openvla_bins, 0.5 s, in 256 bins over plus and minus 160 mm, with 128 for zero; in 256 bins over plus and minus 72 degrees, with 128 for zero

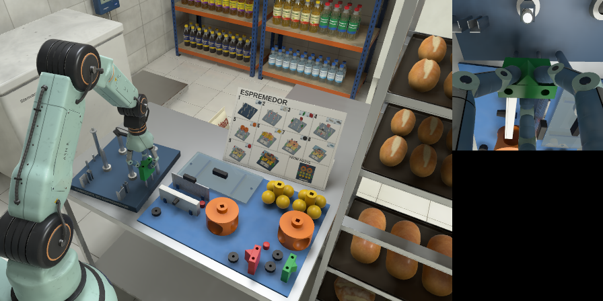R -290 47 1301, 0 76 65, 79 -40 46, 20, tips 0 -17 144, 14 8 144, -19 10 146. Base. Camera 1022, 1 -75 -66

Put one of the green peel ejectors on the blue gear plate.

128 138 137 127 128 124 10 128 128 128 128 129 128 129 128 127 128 128 128
